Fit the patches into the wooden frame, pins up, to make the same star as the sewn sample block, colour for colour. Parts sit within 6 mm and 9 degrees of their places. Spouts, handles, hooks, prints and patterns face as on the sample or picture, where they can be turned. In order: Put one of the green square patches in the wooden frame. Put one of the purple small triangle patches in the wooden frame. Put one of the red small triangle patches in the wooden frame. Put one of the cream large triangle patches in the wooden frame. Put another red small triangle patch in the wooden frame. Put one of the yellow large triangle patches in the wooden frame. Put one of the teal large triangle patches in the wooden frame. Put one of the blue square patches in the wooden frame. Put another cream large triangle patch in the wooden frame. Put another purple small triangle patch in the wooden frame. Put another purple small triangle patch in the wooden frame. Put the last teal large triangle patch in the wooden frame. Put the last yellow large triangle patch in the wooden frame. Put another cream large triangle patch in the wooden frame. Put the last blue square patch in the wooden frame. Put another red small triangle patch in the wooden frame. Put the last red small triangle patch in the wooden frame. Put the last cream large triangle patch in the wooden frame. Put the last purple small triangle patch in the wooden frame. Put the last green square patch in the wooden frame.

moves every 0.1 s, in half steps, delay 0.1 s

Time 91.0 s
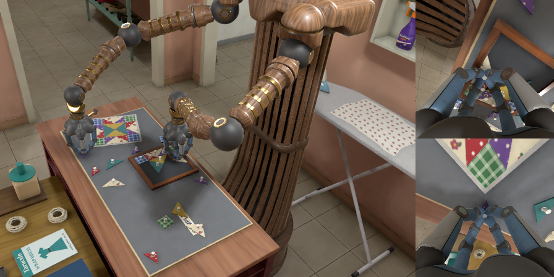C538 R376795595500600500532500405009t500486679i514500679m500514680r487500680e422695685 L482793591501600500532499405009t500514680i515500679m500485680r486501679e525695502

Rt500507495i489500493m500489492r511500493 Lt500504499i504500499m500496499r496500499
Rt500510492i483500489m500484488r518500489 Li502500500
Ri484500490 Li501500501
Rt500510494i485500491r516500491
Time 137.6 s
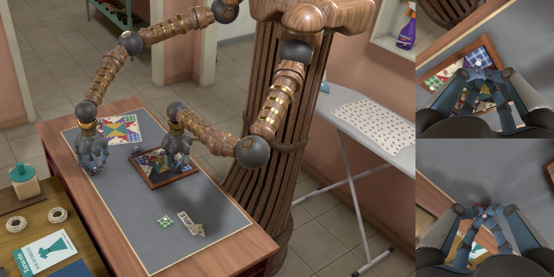C538 R394795567500600500560500420017t500481678i519500679m500518679r482500679e426696663 L481794572501600500575500433005t500513678i512501678m500488679r487500678e546705493

hold
hold
L502500502
Le494494501
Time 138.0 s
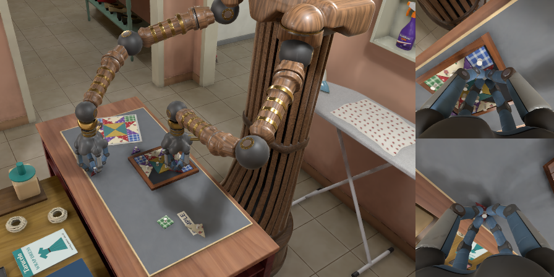C538 R394795567500600500560500420017t500481678i519500679m500518679r482500679e425695663 L481793573501600500575500433005t500512678i512501678m500488679r487500678e546706494

R502498502
hold
Rt500502500i498500500m500498500r503500500 Lt500492495i489500494m500512493r511500494
Rt500504500i496500500m500496500r505500500 Lt500497498i496500498m500504498r504500498
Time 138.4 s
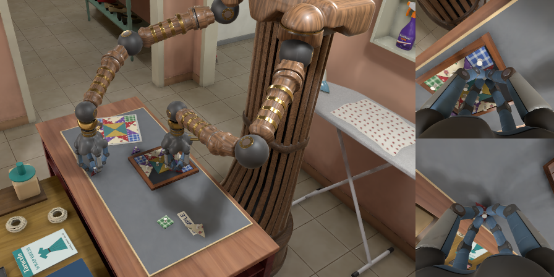C538 R394795567500600500560500420017t500481678i519500679m500518679r482500679e425695663 L481794573501600500575500433005t500512678i512501678m500488679r487500678e546705494

Ri495500500m500495500 Lt500501500i501500500m500499500r499500500
Rt500504500i495500500m500495500r505500500 Lt500501500i501500500m500499500r499500500
Rt500504500i495500500m500495500r505500500 Lt500502500i502500500m500498500r498500500
Rt500501500i499500499m500499499r501500499 Lt500502500i502500500m500498500r498500500
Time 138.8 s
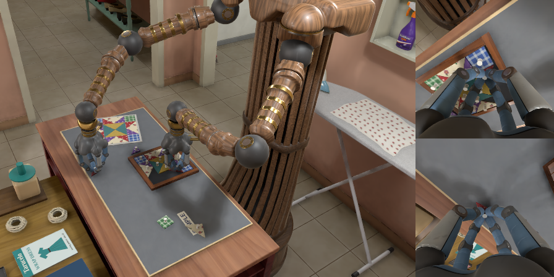C538 R394795567500600500560500420009t500485679i515500679m500514679r486500679e425695663 L481794573501600500575500433009t500514678i514501679m500486679r486500678e546705493

Rt500503498i493500496m500493496r507500496 Lt500503499i503500499m500497499r497500499
Rt500507495i487500492m500487492r513500492 Lt500501500m500498500
Rt500510494i483500490m500483490r517500490 Lt500501500i503500500m500497500r498500500
Rm500484490 Lt500501501
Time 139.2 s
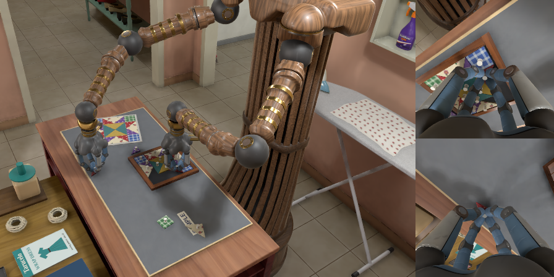C538 R394795567500600500560500420007t500486678i513500679m500512679r488499679e425695663 L481794573501600500575500433014t500517678i516501678m500484678r483500678e546705494

R502496502i485500491 L502496502r499500501
R502488502m500485491r516501490 L502488500i501499501
R502478502 L502478500t500501500
R502464502 L502464500
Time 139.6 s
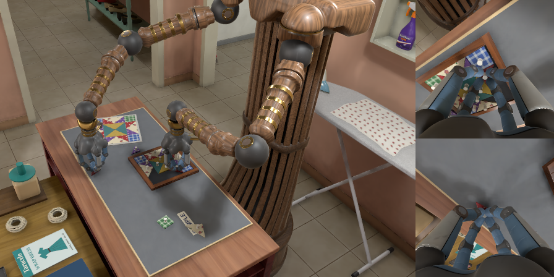C538 R394794567500600500560500420005t500487678i513500678m500512678r488499679e425695663 L481793573501600500575500433016t500518679i518501679m500482679r482500678e546704493

R506454501500502500500 L502456498
R516458500 L506462485
R530472501500504500500 L511472467500502500500
R553486498500508500500e498494502 L516484438500504500500
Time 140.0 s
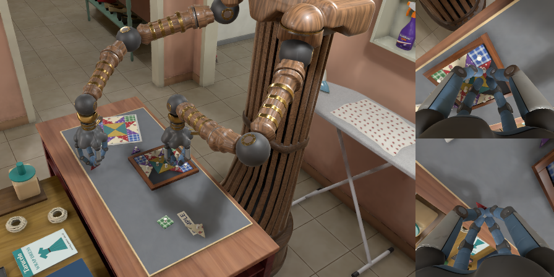C538 R395786567500600500559500419005t500487678i513500678m500512678r488499678e423691665 L482785571501600500575500433017t500518678i519500679m500482679r482500679e547701491

R575494497500510500500 L524492411500504500500
R592498496500512500500 L529496389500506500500e583460460
R600498495500514498500 L531496379498506500500
R602498497500514498500 L531494377498506500500
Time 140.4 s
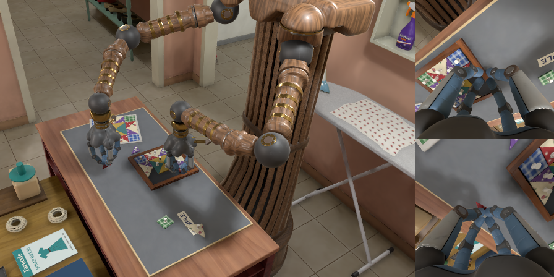C538 R410785566499600500553500415005t500487678i513500678m500512678r488499678e423691668 L486783553500600500572500431017t500518678i519500679m500482679r482500679e562694483

R599500499500514498500e505512493 L531494379500506500500
R600500497500514498500e506510485 L531496379500506500500
R600498497500514500500e507510481 L531496377498506500500
R600500497500514498500 L530494381498506500500
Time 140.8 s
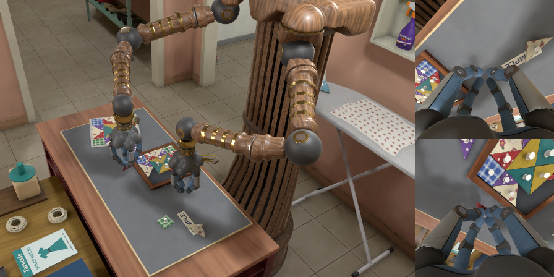C538 R432785565500600500543500410005t500487678i513500678m500512678r488499678e423693668 L493782525500600501569500427017t500518678i519500679m500482679r482500679e582686478

R593500498500514498500 L528494387498506500500e554470494
R577498500500512498500 L523494406498506500500
R561498501500508498500 L517494428498504500500
R538500502t500510494m501486491 L511498457
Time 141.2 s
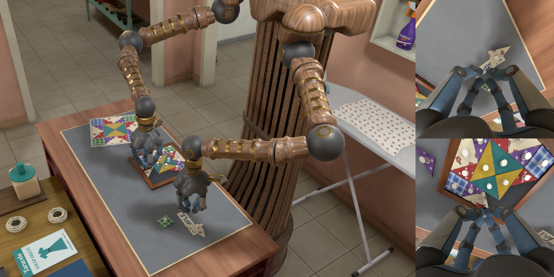C538 R452785564500600500534500406005t500487678i513500678m500512678r488499678e425696664 L499781500500600500565500424017t500518679i519500679m500482679r482500679e595679476

R518500503500502500500 L505498481
L503498496
hold
L501498504500502500500
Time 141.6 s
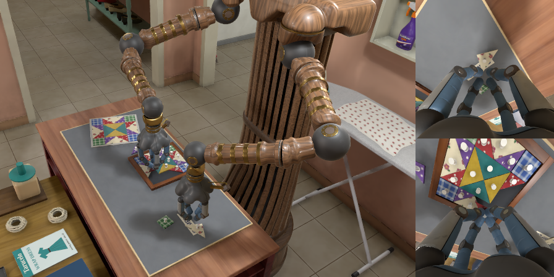C538 R458785564500600500531500405005t500487678i513500678m500512678r488500678e426697663 L500781493500600500565500424017t500518679i519500679m500482679r482500679e598679477

hold
R502498502
hold
hold
hold
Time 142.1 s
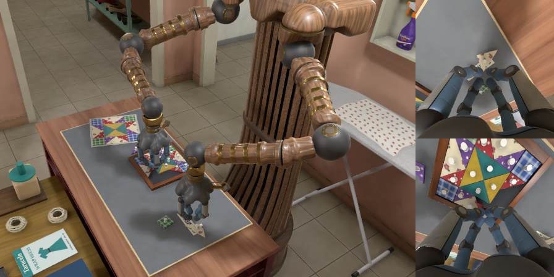C538 R458785564500600500532500405005t500487678i513500678m500512678r488500678e426697663 L500781493500600500564500423017t500518679i519500679m500482679r482500679e598679477

L499496506
hold
hold
hold
R502506502 L506506501
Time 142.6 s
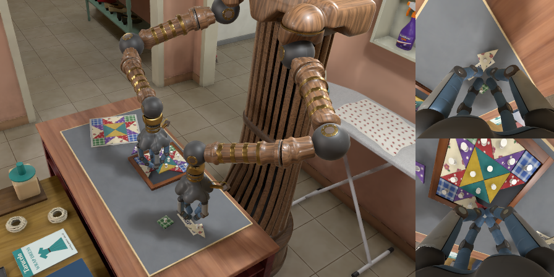C538 R458785564500600500532500405005t500487678i513500678m500512678r488500678e426697663 L500781494500600500564500423017t500518679i519500679m500482679r482500679e598679477

R500516502 L512514502
R499524504 L518524501
R501526504e505510495 L520530499
R502524502 L518536501
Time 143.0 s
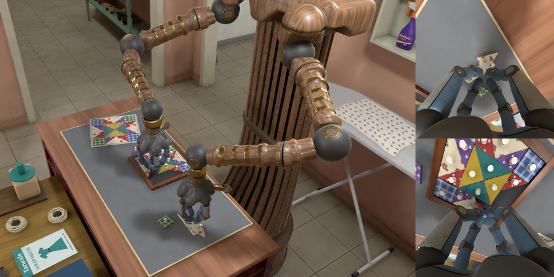C538 R457788564500600500532500405005t500487678i513500678m500512678r488500678e427699662 L502784494501600500564500423017t500518679i519500679m500482679r482500679e600681477

R500518502 L512536502e497520504
R499512504 L506532501e491516503
R499508504 L504528503e491516503
R501504506 L502518502
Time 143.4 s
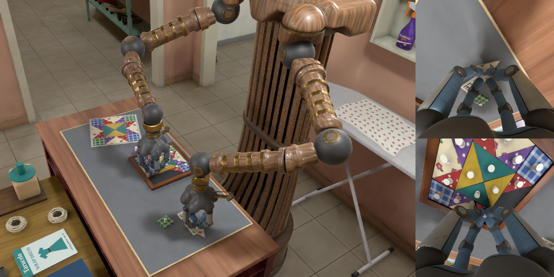C538 R457793564500600500532500405005t500487678i513500678m500512678r488500678e428701662 L505792493501600500564500423017t500518679i519500679m500482679r482500679e601684478

R501500508 L502508502
R499498508 L502502502
R499498508m500486492r515500490
hold
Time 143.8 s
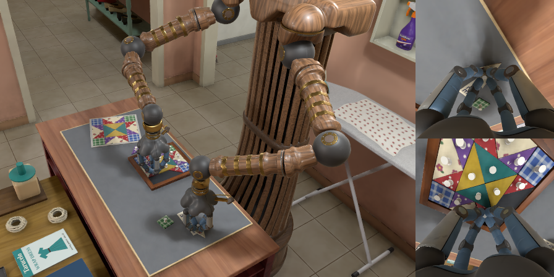C538 R457793565500600500532500405005t500487678i513500678m500512678r488500678e427701663 L505795493501600500564500423017t500518679i519500679m500482679r482500679e601686478

hold
hold
Rt500505498i492500496m500493497r508500496 Lt500496500i494500499m500505500r504500500
Rt500499500i499500500m500499500r501500500
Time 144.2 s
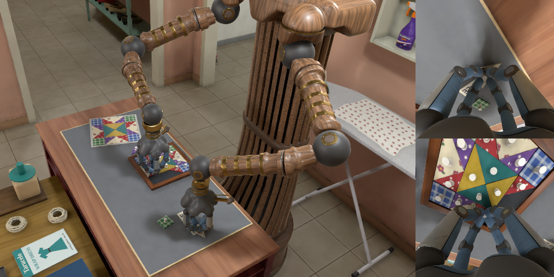C538 R457793565500600500532500405006t500487678i513500678m500512678r488499678e427701663 L505795493500600500564500423017t500518679i518500679m500482679r482500679e601686478

Ri501500500m500501500r499500500 Lt500496500i494500500m500505500r505500500
Rt500498499i502500499m500501499r499500499 Lt500496500i495500500m500505500r505500500
R502500502t500498499i502500499m500502499r498500499 Lt500496500i497500500m500506500r505500500
Rt500498500i502500500m500502500 Lt500498499i496500498m500504498r504500498
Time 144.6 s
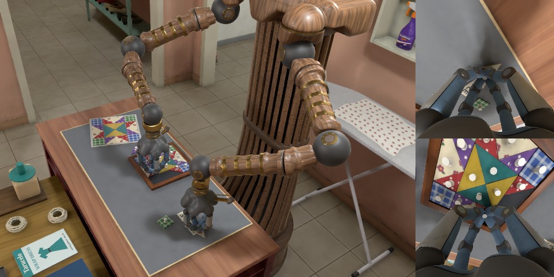C538 R457793565500600500532500405010t500485678i515500678m500514678r486499678e427701663 L505795493500600500564500423008t500514679i513500680m500486680r486500680e601686478

Ri502500500m500502500r498500500 Lt500495496i490500493m500510493r510500494
Ri502500500m500503500r497500500 Lt500490493i484500489m500515489r515500490
R502492502t500499500i502500500 L502494502i483500489m500516489r516499489
R501484504t500499501r498501501 L501484504r515499490
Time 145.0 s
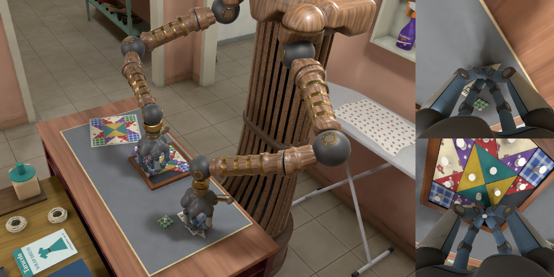C538 R457794565500600500532500405014t500483678i517500678m500516678r484499678e427701663 L505795493501600500564500423006t500513678i512500678m500488678r487501679e601686478

R499472504m500502501 L499470504i485500491m500515491
R499458504t500499501 L499456504
R499456508r499500500 L498456510500494500500
R495466517 L492466525500488500500
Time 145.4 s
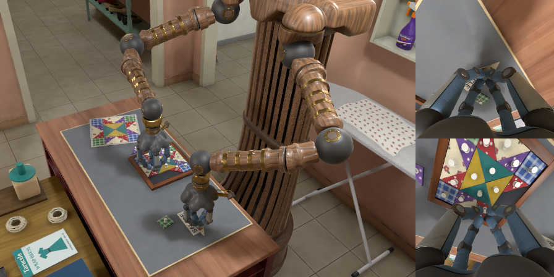C538 R457786566500600500531500405017t500482679i518500678m500518679r482500679e426699664 L505788493500600500564500423005t500513678i512500678m500488678r487500678e602683478

R491478533e488484524 L481480548500478500500
R484488550e485488542 L470490574500466500500e455518501
R478494565e487494559 L463496595500456498500
R476496575e489498569 L457498609500452498500
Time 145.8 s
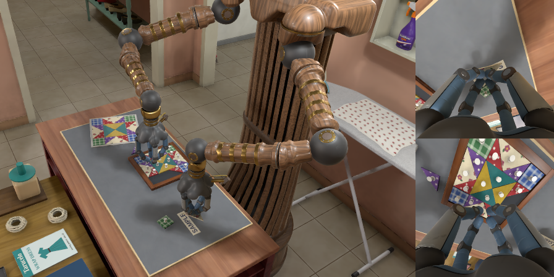C538 R454782574500600500532500405017t500482679i518500678m500518679r481500679e424695671 L500785505500600500579500439005t500513678i512500678m500488678r487500678e598684477

R476496579e491494573 L454498614500448500500
R476496577e493492572 L454498616500446500500
R476496577e495490572 L456500615500446500500
R474496579 L456500615500446500500
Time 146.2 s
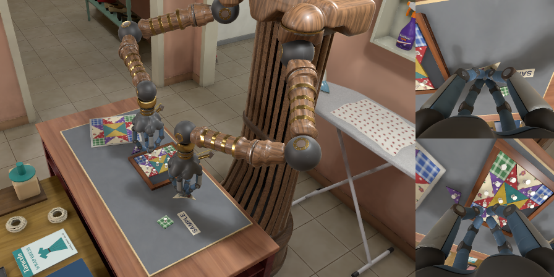C538 R449782590500600499532499405017t500482679i518500678m500518679r481500679e421694688 L490785530501600500597499474005t500513678i512500678m500488678r487500678e581694480

R474494577 L456498613500446502500
R476496575 L457498611500446502500
R479496568 L460500599500452500500e420550544
R484496554 L469500582500462500500e433538540
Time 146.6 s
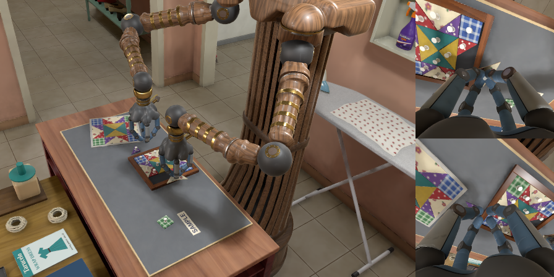C538 R443781607500600499532499405017t500482679i518500678m500518679r481500679e422692706 L480785554501600500599499515005t500513678i512500678m500488678r487500678e563707488

R488498537 L479500555502474502500e457526530
R495498519 L490498529502486502500
R499498508 L498498510
L502500502500498500500
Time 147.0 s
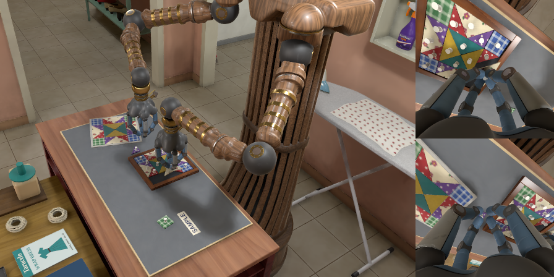C538 R440781614500600499532499405017t500482679i518500678m500518679r481500679e423691715 L476785565501600500595499531005t500513678i512500678m500488678r487500678e553713494

hold
hold
hold
hold
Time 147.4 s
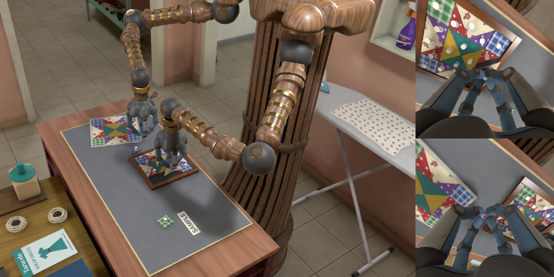C538 R440781614500600500532500405017t500482679i518500678m500518679r481500679e423690715 L476785565501600500595499532005t500513678i512500678m500488678r487500678e552713495

hold
R502498498 L505498497
hold
hold
hold
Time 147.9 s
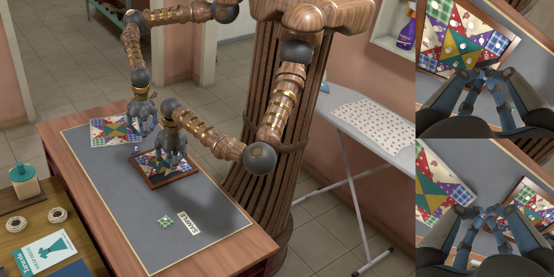C538 R440781614500600500532500405017t500482679i518500678m500518679r481500679e423690715 L476785564501600500595499532005t500513678i512500678m500488678r487500678e553713495

L502508502
L502516500
L502524500
L502528500
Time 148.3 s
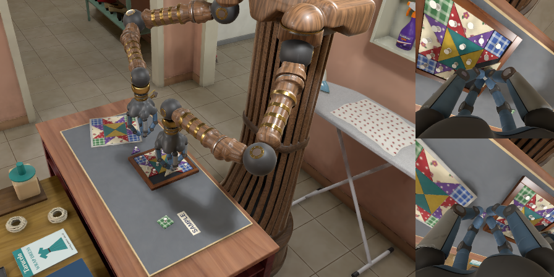C538 R440781614500600500532500405017t500482679i518500678m500518679r481500679e423690715 L476787564501600500595499532005t500513678i512500678m500488678r487500678e553714495

L502524500
L502518500
L502512500
L502508502
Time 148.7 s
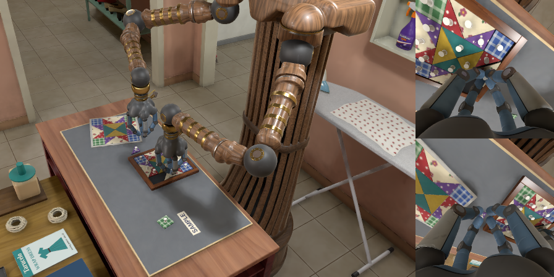C538 R440781614500600500532500405017t500482679i518500678m500518679r481500679e423690715 L476792564501600501595499532005t500513678i512500678m500488678r487500678e554717496

L504504503
L504502503t500490494m500514492r515500491
L504500503
L503498505
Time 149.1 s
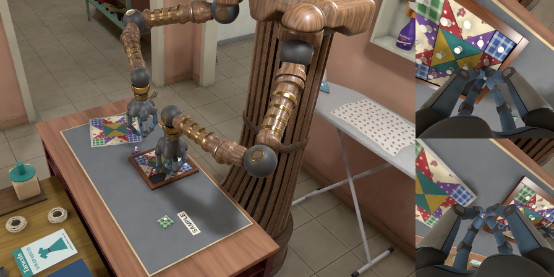C538 R440781614500600500532500405017t500482679i518500678m500518679r481500679e423690715 L476794565501600500595499532005t500513678i512500678m500488678r487500678e554718496

hold
hold
hold
Lt500495497i492500496m500507496r508500496
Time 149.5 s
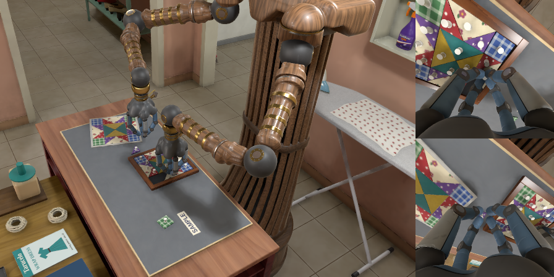C538 R440781614500600500532500405017t500482679i518500678m500518679r481500679e423690715 L476794565501600500595499532005t500513678i512500678m500488678r487500678e554718497

Lt500501500i499500500m500501500r501500500
Li501500500m500499500r499500500
Lt500501500i502500500m500498500r498500500
Lt500502499i502500499m500498499r498500499
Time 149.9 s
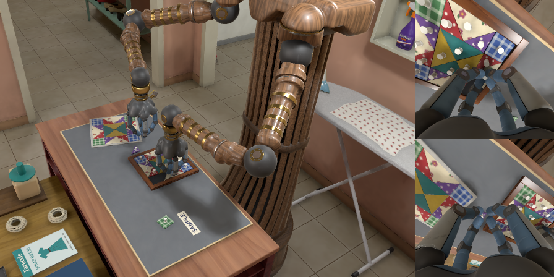C538 R440781614500600500532500405017t500482679i518500678m500518679r481500679e423690715 L476794565501600500595499532008t500515678i513500679m500487679r486501679e554718497

Li502500499m500498499r498500499
Lt500502500
Li503500500m500497500
L502494500t500501501i503500501m500497501r498500501
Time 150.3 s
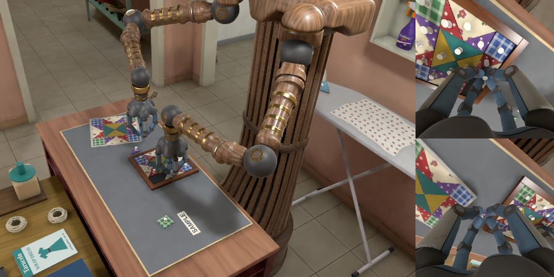C538 R440781614500600500532500405017t500482679i518500678m500518679r481500679e423690715 L476794565501600500595499532012t500516677i515500678m500485678r484501678e554718497

L502484500t500501501
L502472500
L502458500e491478491
R500498498500506500500 L501456492500502500500t500501500i501500500
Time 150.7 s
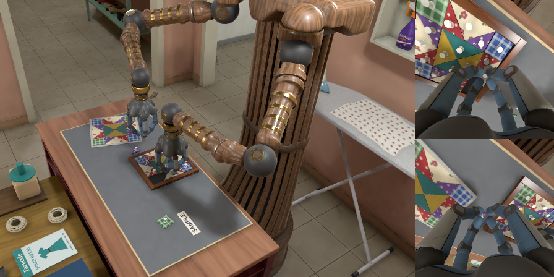C538 R440781614500600500532500405017t500482679i518500678m500518679r481500679e423690715 L476790565501600500595499532016t500518679i518500679m500482679r482501678e554717496

R497500495500514500500 L499466480
R491500491500526500500e500508490 L500480462500506500500
R484498485500542500500e500512488 L498488437500510500500
R476496482500556500500e502518484 L497492417500510500500
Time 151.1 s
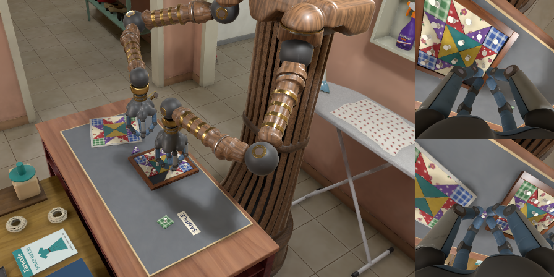C538 R439781613500600500521500402017t500482679i518500678m500518679r481500679e423692714 L476783561500600500596499529017t500519679i518500679m500482679r482501679e555712493

R473498480500564500500 L496494406500512500500
R473500478500566500500 L495494402500514500500
R473500478500566502500 L495494404500514500500e530470478
R477498480500560502500 L495492414500512500500e523470481
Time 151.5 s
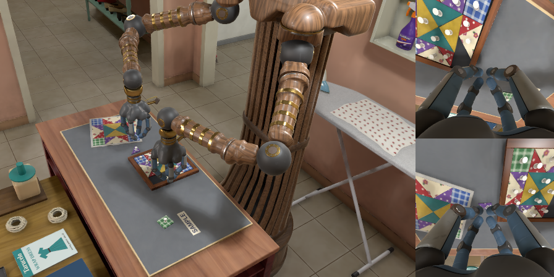C538 R433781608501600500474500403017t500482679i518500678m500518679r481500679e424697711 L474782541501600501598499520017t500519679i518500679m500482679r482501679e564706487

R480498485500548502500 L496494433500508500500e516478488
R487498492500532500500 L497496453498506502500
R494500497500518500500 L500498476
L501498492
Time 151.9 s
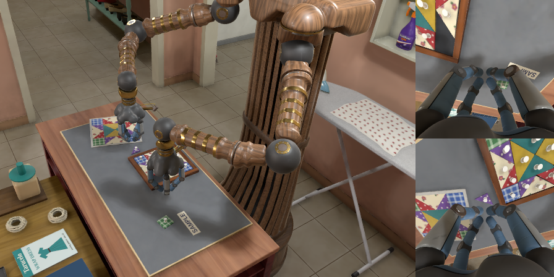C538 R428781604500600500441500419017t500482679i518500678m500518679r481500679e425701708 L473781525500600501599499513017t500519679i518500679m500482679r482501679e569700484

L502498500500500500500
L502498502
hold
R500498500
hold
